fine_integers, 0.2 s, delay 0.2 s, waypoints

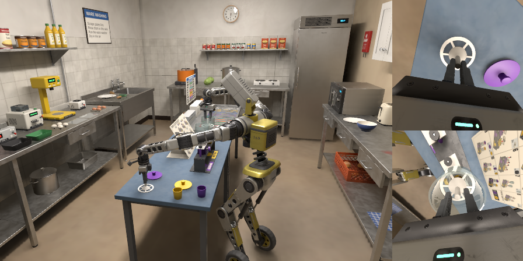R 444 -43 308, 0 0 -100, 96 27 0, 30. L 406 614 58, 0 -1 -100, 70 -72 1, 13. Base. Camera -827 1453 875, 65 -69 -32, -73 -68 -2
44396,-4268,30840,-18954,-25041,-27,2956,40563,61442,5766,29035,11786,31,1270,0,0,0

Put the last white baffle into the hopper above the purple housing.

44407,-4397,33381,-19072,-24922,-14,2956,40688,61029,8839,29139,11827,-16,0,-74,-5,4
